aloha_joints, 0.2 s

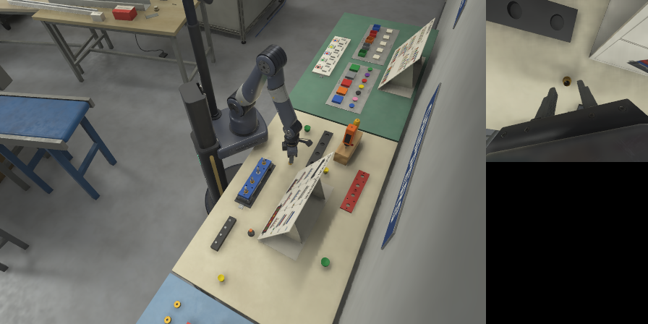R joints 62 36 120 0 25 -39, 200 -266 53, 0 0 -100, -38 -92 0, 42. Torso joints 577. Base. Camera -300 -1101 1356, 17 57 -81, 92 -39 -9
[1.083, 0.623, 2.090, -0.007, 0.428, -0.686, 0.38, 0.577, 0.000, 0.000, 0.000]

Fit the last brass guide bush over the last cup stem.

[1.085, 0.631, 2.091, -0.003, 0.417, -0.693, 0.38, 0.577, 0.000, 0.000, 0.000]
